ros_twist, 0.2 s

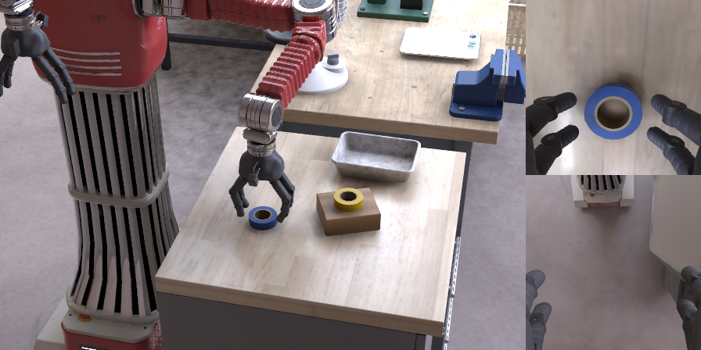R 466 72 291, 0 0 -100, 0 100 0, 126, tips 18 -74 147, 18 74 147, -18 74 147, -18 -74 147. L 434 549 33, 5 0 -100, 0 -100 0, 71, tips 18 43 146, 18 -43 146, -18 -43 146, -18 43 147. Camera 1896 964 1171, -79 -22 -57, -25 97 -3

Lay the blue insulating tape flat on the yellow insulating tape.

right_twist: {linear: {x: 0.000, y: 0.000, z: 0.000}, angular: {x: 0.00, y: 0.00, z: 0.00}}
right_gripper: {position: 0.126}
right_thumb: {thumb_x: 0.000, thumb_y: 0.000, thumb_z: 0.000}
right_index: {index_x: 0.000, index_y: 0.000, index_z: 0.000}
right_middle: {middle_x: 0.000, middle_y: 0.000, middle_z: 0.000}
right_ring: {ring_x: 0.000, ring_y: 0.000, ring_z: 0.000}
left_twist: {linear: {x: 0.002, y: 0.000, z: -0.059}, angular: {x: 0.00, y: 0.00, z: 0.00}}
left_gripper: {position: 0.056}
left_thumb: {thumb_x: 0.000, thumb_y: -0.036, thumb_z: 0.000}
left_index: {index_x: 0.000, index_y: 0.036, index_z: 0.000}
left_middle: {middle_x: 0.000, middle_y: 0.036, middle_z: 0.000}
left_ring: {ring_x: 0.000, ring_y: -0.036, ring_z: 0.000}
